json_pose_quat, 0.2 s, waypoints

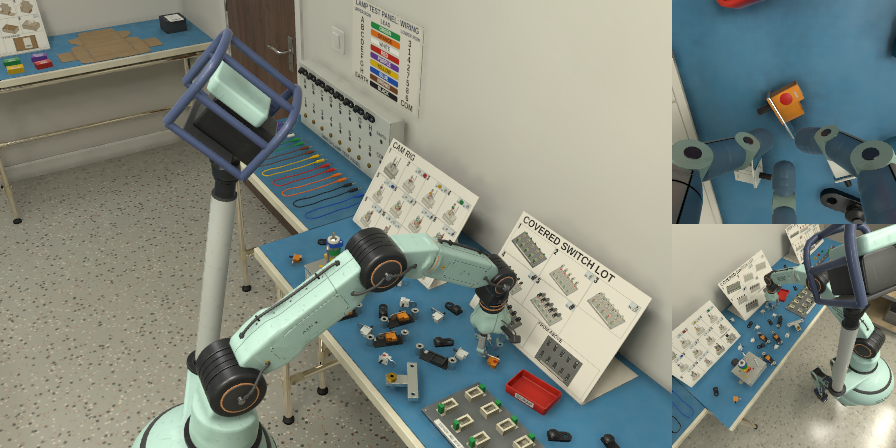R 577 235 42, 7 12 -99, -99 12 -6, 20, tips 0 -18 146, 16 9 147, -15 9 146. Base. Camera 88 -1042 1284, 7 83 -55, 100 -9 -1
{"arm": {"position": [0.577, 0.235, 0.042], "rotation": [0.067, -0.665, 0.744, 0.020], "gripper": 0.020, "thumb": [0.000, -0.018, 0.146], "index": [0.016, 0.009, 0.147], "middle": [-0.015, 0.009, 0.146]}, "base": [0.000, 0.000, 0.000]}

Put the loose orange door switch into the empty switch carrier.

{"arm": {"position": [0.562, 0.249, 0.082], "rotation": [0.059, -0.597, 0.799, 0.027], "thumb": [0.000, -0.017, 0.147], "middle": [-0.015, 0.008, 0.146]}}
